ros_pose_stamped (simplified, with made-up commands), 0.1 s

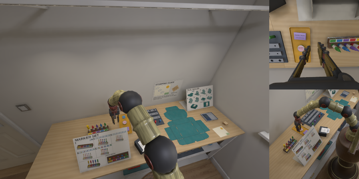R 691 127 154, 1 1 -100, 9 100 1, 28. Base. Camera 62 163 1017, 75 -28 -60, -35 -94 0
pose: {position: {x: 0.6910, y: 0.1269, z: 0.1545}, orientation: {x: 0.047, y: 0.999, z: 0.004, w: 0.003}}
gripper: {position: 0.0284}
base: {forward: 0.0000, left: 0.0000, turn_left: 0.000}

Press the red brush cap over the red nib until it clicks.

pose: {position: {x: 0.6814, y: 0.0740, z: 0.1459}, orientation: {x: 0.047, y: 0.999, z: 0.001, w: 0.002}}
